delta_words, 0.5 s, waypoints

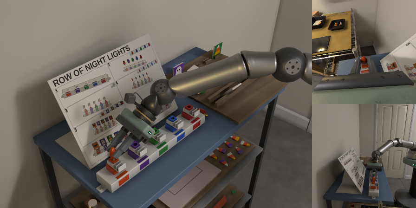R -124 734 741, -64 56 -53, -64 0 77, 21. Base. Camera 1703, 0 61 80, 100 0 0

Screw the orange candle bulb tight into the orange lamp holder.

R right 2 down 4 near 2 cw 30 close 3 B500500500
